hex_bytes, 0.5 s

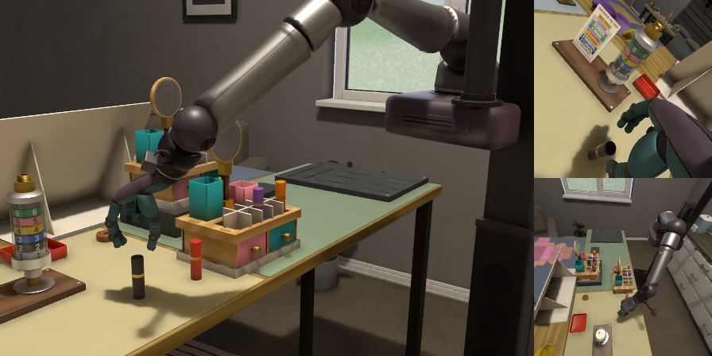R -231 361 979, 0 100 0, -94 0 33, 48, tips 15 16 124, 24 79 125, 7 78 125, -10 40 66, -22 39 59. Base. Camera 452, 0 24 97, 100 -1 0

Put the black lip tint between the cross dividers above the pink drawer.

8157F598380E7E58009C87FF84A7FC8007B07FD8007AA806800800800800800800800800800
